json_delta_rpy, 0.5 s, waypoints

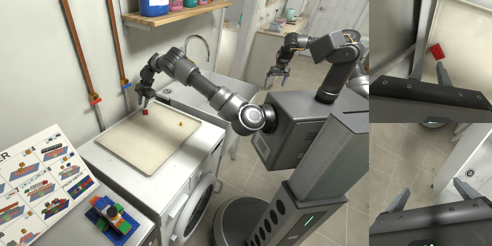R 576 -173 142, 0 0 -100, 0 100 0, 110. L 541 679 67, -1 23 -97, -64 -75 -17, 32. Base. Camera -460 598 733, 76 -14 -63, -15 -99 3

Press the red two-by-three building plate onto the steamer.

{"right": {"position": {"x": -0.2, "y": -0.3, "z": 0.0}}, "left": {"position": {"x": -0.4, "y": 7.3, "z": 2.9}, "rotation": {"roll": 6.8, "pitch": -14.0, "yaw": 35.5}}}
